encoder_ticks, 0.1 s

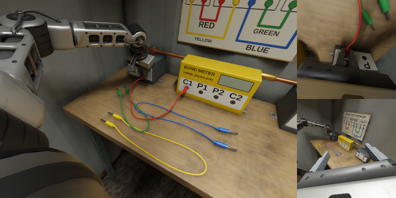R joints -14 58 78 127 -45 79 -36, 261 -317 366, 62 78 -13, 76 -54 36, 110. L joints 104 64 -112 87 -98 68 -148, 528 426 59, 30 13 -94, -13 99 9, 13. Torso joints 365. Base. Head 39 41. Camera 104 53 397, 59 48 -65, 63 -78 0
1893,2703,2940,3494,1534,2948,1642,110,3237,2781,769,3039,938,2817,359,13,365,0,0,2048,2492,2511

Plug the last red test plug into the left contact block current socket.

1892,2707,2934,3493,1531,2942,1641,110,3218,2749,773,2983,949,2800,339,0,365,0,0,2048,2491,2511
